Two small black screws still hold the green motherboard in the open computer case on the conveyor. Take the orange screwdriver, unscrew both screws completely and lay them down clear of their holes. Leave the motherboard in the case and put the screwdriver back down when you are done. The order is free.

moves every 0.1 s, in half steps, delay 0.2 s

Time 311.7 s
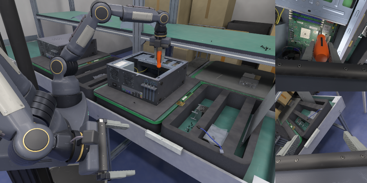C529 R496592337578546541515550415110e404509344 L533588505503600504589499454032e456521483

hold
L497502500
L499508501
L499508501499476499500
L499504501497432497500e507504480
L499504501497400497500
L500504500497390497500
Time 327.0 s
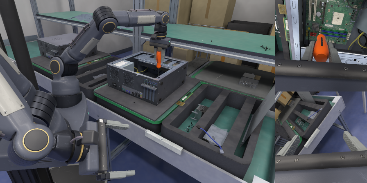C529 R496592337578546541515550415110e404509344 L533588506503600504417500556032e464528464

L494504500497388497500e516520479
L494504500494388497500
L496504499494388497500e517524481
L496504499497390497500
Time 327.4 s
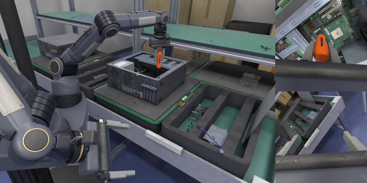C529 R496592337578546541515550415110e404509344 L533588506503600504406504466032e467532459

L497504497497388497500
L497504497497386497500
L496504499494388497500e515526486
L497504500496396496500
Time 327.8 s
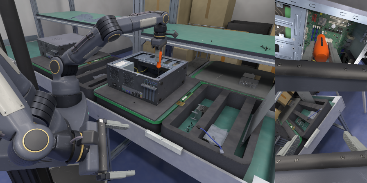C529 R496592337578546541515550415110e404509344 L532588506503600504452505412032e469536455

L499504499497432500500
L499504499499474501500
hold
hold
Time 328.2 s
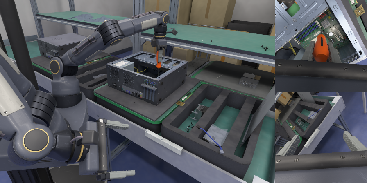C529 R496592337578546541515550415110e404509344 L533588506503600504520503402032e472540453

L497498500
L499492501499508501500
L497492503500546503500
L494494503500586503500e493486510
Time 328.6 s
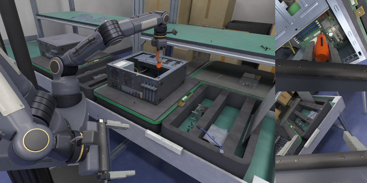C529 R497592337578546541515550415110e404509344 L533588506503600504521503402032e472540453

L497498503503606503500
L500498503503610503500
L497498503503610503500
L497498503503610503500e489484515
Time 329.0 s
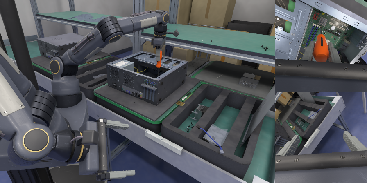C529 R496592337578546541515550415110e404509344 L533588506503600504458504409032e470537455

L499498501503610503500
L500498503504608504500
L500498503504608504500e492486517
L499498501502612504500
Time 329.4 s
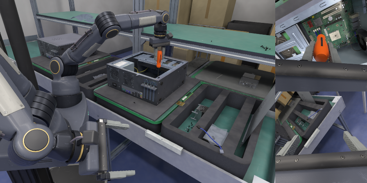C529 R496592337578546541515550415110e404509344 L533588506503600503408504460032e467533459

L500498500502612504500
L500496500503612503500e491488519
L500498500503612503500
L497498500504610504500
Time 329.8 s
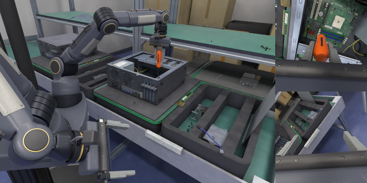C529 R496592337578546541515550415110e404509344 L533587506503600503413501549032e465529463

L497498500504610504500
L499498499502612504500e493490520
L499498499502610504500
L499500499503608503500
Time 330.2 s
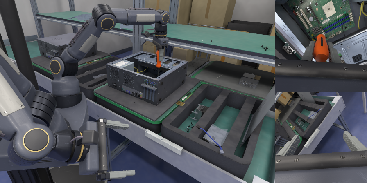C529 R496592337578546541515550415110e404509344 L533587506503600504468497595032e462526467

L497500500503608503500
L497498500503608503500e492494517
L497498500503612503500
L496498499504612504500
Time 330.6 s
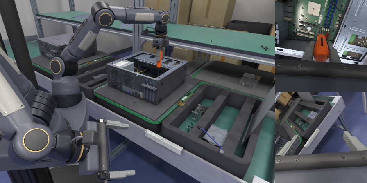C529 R496592337578546541515550415110e404509344 L533588506503600503547496588032e460524472

L496498499504612504500
L497498500503610503500
L497498500503610503500e494496519
L496498502503604503500
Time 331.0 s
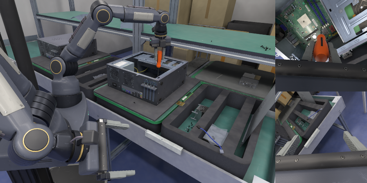C529 R496592337578546541515550415110e404509344 L533588506502600504599497514032e458522477

L496498499501564501500
L497498500500524500500
hold
hold
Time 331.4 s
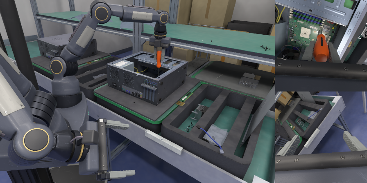C529 R496592337578546541515550415110e404509344 L533587505503600504590499456032e456521481

L497504500
L497508500500492500500
L500506500499454499500
L500502500497412497500
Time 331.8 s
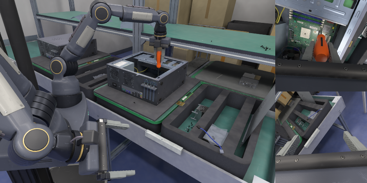C529 R496592337578546541515550415110e404509344 L533588505503600504590499456032e456521481

L500504500497392497500e513508474
L500504500497390497500
L499502501497388497500
L499502501497388497500e513510471
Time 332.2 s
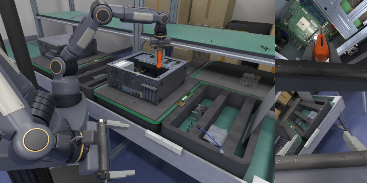C529 R496592337578546541515550415110e404509344 L533588505503600503598497518032e458522478

L499504501497388497500
L499504501497388497500
L497504503497388497500
L497504503497386497500e514516472
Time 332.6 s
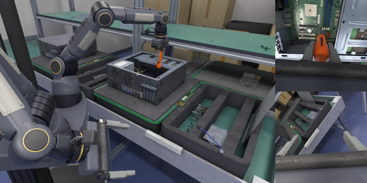C529 R496592337578546541515550415110e404509344 L534588506503600503554496584032e460524473

L497504503497390497500
L496504502497390497500
L496504502497388497500e514516475
L496504502497386497500
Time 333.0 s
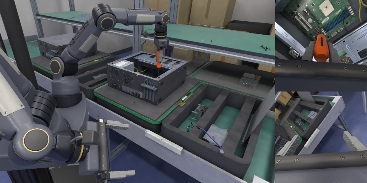C529 R496592337578546541515550415110e404509344 L534588506503600503474497597032e462526468

L496504502497386497500
L496504502497386497500e514520478
L494504500497388497500
L494504500497388497500
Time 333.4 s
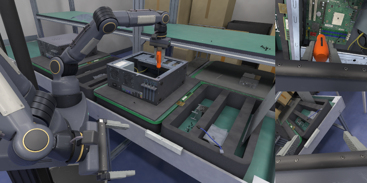C529 R496592337578546541515550415110e404509344 L533588506503600504416501555032e465529463

L494504500497390497500e516522479
L494504500496388496500
L496504499496386496500
L496504499496388499500e518524483
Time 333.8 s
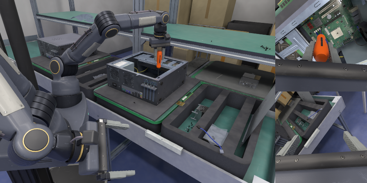C529 R496592337578546541515550415110e404509344 L533588506503600504406504465032e467532459

L497504497496390499500
L499502499496386496500
L497502497496388496500e515524486
L499502499497394497500
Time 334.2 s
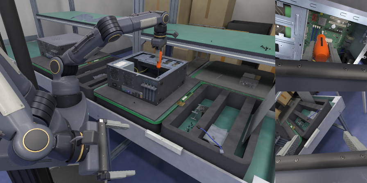C529 R497592337578546541515550415110e404509344 L533588506503600504453505412032e470536455

L499502499499436499500
hold
hold
hold
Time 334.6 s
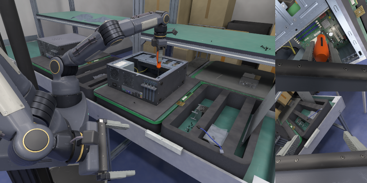C529 R497592337578546541515550415110e404509344 L533588506503600504521503402032e472540453

hold
L499500501
L497498503
L497496503
L497494503
L497492500
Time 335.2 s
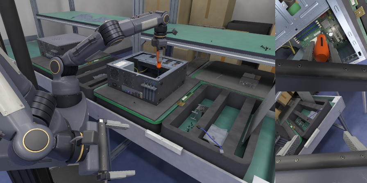C529 R496592337578546541515550415110e404509344 L533588506503600504521503402032e472540453

L497490500
L497486500
L496478499
L493472496
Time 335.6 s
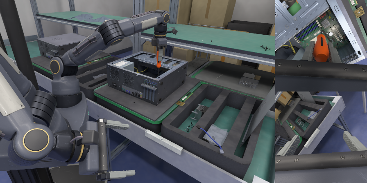C529 R497592337578546541515550415110e404509344 L533587506503600504521503402032e472540454

L493468493
L493472493
L496482496
hold
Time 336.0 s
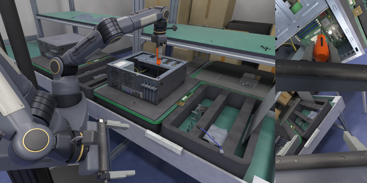C529 R496592337578546541515550415110e404509344 L532583505503600504521503402032e470537454

hold
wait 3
L496500502
hold
hold
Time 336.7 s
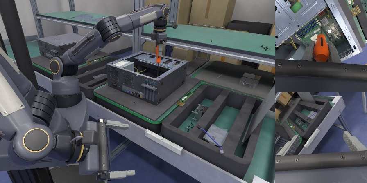C529 R496592337578546541515550415110e404509344 L531580504503600504521503402032e470537454

hold
L487480496500512494500
L471458493501524487500e465470476
L458438489502528483500
